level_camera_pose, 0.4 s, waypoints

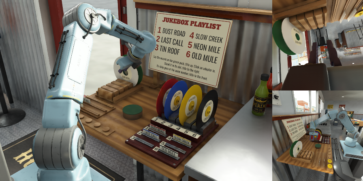R -66 469 1194, -49 77 41, -65 -1 -76, 22. Base. Camera 647, -1 44 90, 100 3 0
R483617548451577541435499424022 B500500500

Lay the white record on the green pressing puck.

R483616556447572545435500424022
